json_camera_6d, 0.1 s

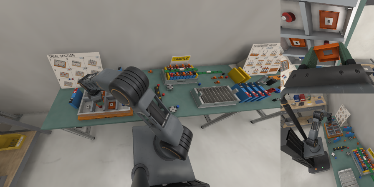R -285 45 668, 1 56 83, 36 77 -53, 61. Base. Head -5 56. Camera 718, 0 -56 -83
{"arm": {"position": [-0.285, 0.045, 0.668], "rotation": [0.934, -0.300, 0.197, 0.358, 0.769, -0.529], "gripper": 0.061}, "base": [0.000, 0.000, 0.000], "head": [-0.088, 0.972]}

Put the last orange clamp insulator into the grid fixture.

{"arm": {"position": [-0.341, 0.051, 0.668], "rotation": [0.972, -0.197, 0.126, 0.234, 0.801, -0.551], "gripper": 0.051}, "base": [0.000, 0.000, 0.000], "head": [-0.089, 0.970]}
